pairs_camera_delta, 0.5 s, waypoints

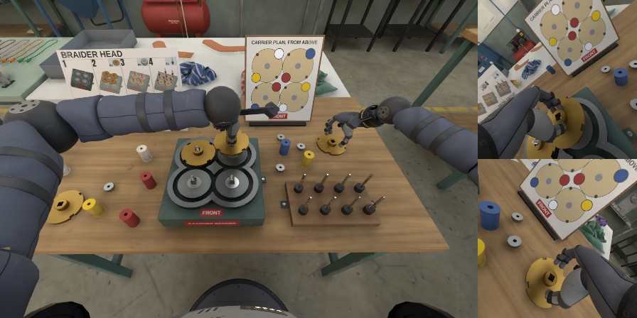R 359 -80 734, 0 62 78, -37 -73 58, 53, tips 15 13 124, 24 81 125, 6 81 125, -10 40 67, -22 39 60. L -22 -63 594, 0 61 79, 4 79 -61, 24, tips 15 -29 125, 25 -67 125, 6 -69 125, -10 -43 56, -22 -42 51. Base. Head 0 52. Camera 568, 0 -62 -79

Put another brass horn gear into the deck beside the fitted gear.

R: position x=+0 y=+0 z=-1 rotation rx=+0.1 ry=+0.0 rz=+0.0 grip=+1 thumb thumb_x=+0 thumb_y=+0 thumb_z=+0 index index_x=+0 index_y=+1 index_z=+0 middle middle_x=+0 middle_y=+0 middle_z=+1 little little_x=+0 little_y=+0 little_z=+0 | L: position x=+3 y=+6 z=-4 rotation rx=-0.2 ry=+0.3 rz=+0.3 grip=-14 thumb thumb_x=+4 thumb_y=-34 thumb_z=-14 index index_x=-3 index_y=+18 index_z=-6 middle middle_x=+0 middle_y=+17 middle_z=-7 ring ring_x=+0 ring_y=+0 ring_z=+0 little little_x=+0 little_y=+0 little_z=+0 | base forward=+0 left=+0 turn_left=+0.0
